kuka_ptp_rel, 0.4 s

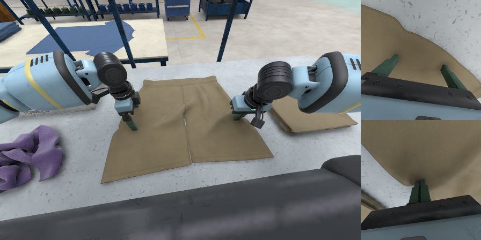R joints 127 62 -103 125 77 -78 71, 462 -280 16, 19 -2 -98, 11 99 1, 2. L joints 119 32 -92 97 88 -87 -23, 529 134 14, 0 -1 -100, 100 3 0, 110. Torso joints 342. Base. Head -8 55. Camera 206 -10 412, 57 -8 -82, -14 -99 0

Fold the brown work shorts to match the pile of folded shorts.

R: PTP_REL {A1 -0.20, A2 4.44, A3 0.23, A4 0.88, A5 -0.41, A6 -0.18, A7 -1.73}
R: GRIP(6.2)
L: PTP_REL {A1 -0.06, A2 1.51, A3 -0.02, A4 3.06, A5 -0.26, A6 -0.38, A7 2.13}
